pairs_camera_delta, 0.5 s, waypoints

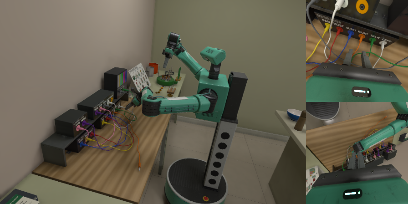R 85 -258 1381, -31 94 12, -22 5 -97, 5. L -203 42 1492, -77 54 34, 11 -41 90, 29. Base. Camera 785, 8 -91 -42

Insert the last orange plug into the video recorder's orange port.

R: position x=-1 y=-1 z=+0 grip=+2 | L: position x=+71 y=+43 z=-142 rotation rx=+2.5 ry=-29.9 rz=-14.2 | base forward=+0 left=+0 turn_left=+0.0
